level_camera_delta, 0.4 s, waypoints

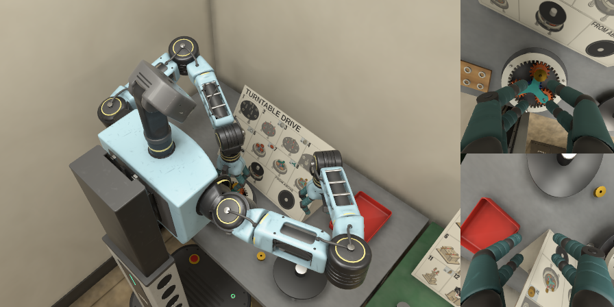R 223 1159 691, 0 100 0, -100 0 -2, 46, tips 19 -31 131, 19 31 131, -19 31 131, -19 -31 131. L -38 1151 785, 0 100 0, 91 0 -42, 28, tips 19 22 131, 19 -22 131, -19 -22 131, -19 22 131. Base. Camera 1310, -3 79 61, 100 4 0

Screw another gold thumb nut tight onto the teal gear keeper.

R500500500500500500499i500500500m500500500r500500500 L499409510500411502499i500500500m500499500r500500500 B500500500
